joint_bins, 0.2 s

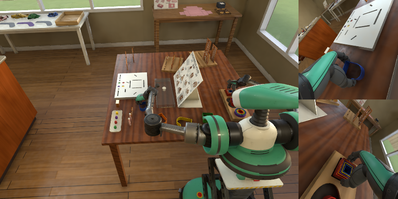R joints 89 41 -77 88 51 -68 53, 666 -170 38, 1 1 -100, 100 -6 1, 61, tips 15 8 124, 24 84 125, 6 84 125, -10 43 55, -22 42 51. L joints 94 77 -87 84 54 -68 71, 570 560 28, 0 -1 -100, -59 -81 0, 62, tips 15 -8 125, 24 -86 126, 6 -86 125, -9 -40 61, -21 -40 55. Torso joints 166. Base. Camera -463 523 1033, 73 -1 -68, -4 -100 -3

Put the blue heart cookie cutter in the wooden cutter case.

128 128 128 128 128 129 128 167 128 125 128 128 131 128 128 130 128 128 128 128 128 128 128 128 128 128 128 128 128 128 126 128 128 128 128 128 128 128 128 128 128 128 128 128 128 127 128 128 128 128
